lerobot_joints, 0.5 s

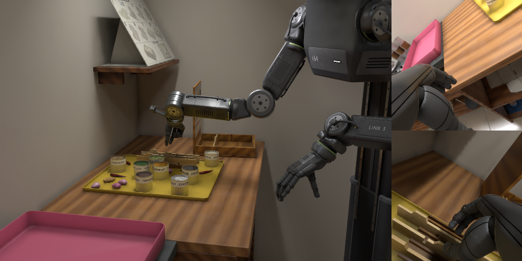R joints 26 -3 29 72 -52 -80 96, 503 -448 97, 23 -11 -97, -43 -90 0, 20, tips 12 23 104, 20 56 105, 5 56 105, -8 34 56, -18 33 50. L joints -7 54 -59 135 -16 -67 68, 268 150 102, 0 0 -100, -98 18 0, 81, tips 13 10 103, 18 -89 104, 3 -90 105, -11 -90 102, -24 -88 86. Torso joints 931. Base. Camera 770 1065 521, -23 -94 -24, -97 24 0
{"right_j1.pos": 25.7, "right_j2.pos": -2.6, "right_j3.pos": 29.3, "right_j4.pos": 71.9, "right_j5.pos": -51.6, "right_j6.pos": -79.9, "right_j7.pos": 95.8, "right_grip.pos": 25, "right_thumb_x.pos": 12.2, "right_thumb_y.pos": 23.3, "right_thumb_z.pos": 104.0, "right_index_x.pos": 20.0, "right_index_y.pos": 56.0, "right_index_z.pos": 105.5, "right_middle_x.pos": 5.5, "right_middle_y.pos": 55.5, "right_middle_z.pos": 105.3, "right_ring_x.pos": -8.1, "right_ring_y.pos": 34.1, "right_ring_z.pos": 55.5, "right_little_x.pos": -18.2, "right_little_y.pos": 32.8, "right_little_z.pos": 49.6, "left_j1.pos": -6.9, "left_j2.pos": 53.6, "left_j3.pos": -58.6, "left_j4.pos": 134.9, "left_j5.pos": -16.0, "left_j6.pos": -66.6, "left_j7.pos": 67.8, "left_grip.pos": 100, "left_thumb_x.pos": 12.6, "left_thumb_y.pos": 10.3, "left_thumb_z.pos": 103.3, "left_index_x.pos": 17.7, "left_index_y.pos": -89.0, "left_index_z.pos": 104.3, "left_middle_x.pos": 3.3, "left_middle_y.pos": -89.5, "left_middle_z.pos": 105.3, "left_ring_x.pos": -10.6, "left_ring_y.pos": -90.1, "left_ring_z.pos": 102.1, "left_little_x.pos": -23.7, "left_little_y.pos": -87.9, "left_little_z.pos": 85.7, "t1.pos": 930.7, "forward.pos": 0.0, "left.pos": 0.0, "turn_left.pos": 0.0}

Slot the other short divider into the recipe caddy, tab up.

{"right_j1.pos": 25.8, "right_j2.pos": -0.5, "right_j3.pos": 28.8, "right_j4.pos": 61.3, "right_j5.pos": -51.5, "right_j6.pos": -73.8, "right_j7.pos": 103.4, "right_grip.pos": 25, "right_thumb_x.pos": 12.2, "right_thumb_y.pos": 23.2, "right_thumb_z.pos": 104.1, "right_index_x.pos": 20.0, "right_index_y.pos": 55.4, "right_index_z.pos": 104.7, "right_middle_x.pos": 5.5, "right_middle_y.pos": 55.3, "right_middle_z.pos": 105.4, "right_ring_x.pos": -8.1, "right_ring_y.pos": 34.1, "right_ring_z.pos": 55.6, "right_little_x.pos": -18.0, "right_little_y.pos": 32.9, "right_little_z.pos": 49.6, "left_j1.pos": -6.9, "left_j2.pos": 53.6, "left_j3.pos": -58.6, "left_j4.pos": 134.9, "left_j5.pos": -16.0, "left_j6.pos": -66.6, "left_j7.pos": 67.9, "left_grip.pos": 100, "left_thumb_x.pos": 12.6, "left_thumb_y.pos": 10.3, "left_thumb_z.pos": 103.3, "left_index_x.pos": 17.8, "left_index_y.pos": -89.0, "left_index_z.pos": 104.3, "left_middle_x.pos": 3.3, "left_middle_y.pos": -89.5, "left_middle_z.pos": 105.3, "left_ring_x.pos": -10.6, "left_ring_y.pos": -90.1, "left_ring_z.pos": 102.1, "left_little_x.pos": -23.7, "left_little_y.pos": -87.9, "left_little_z.pos": 85.7, "t1.pos": 930.8, "forward.pos": -0.1, "left.pos": -0.1, "turn_left.pos": 0.0}
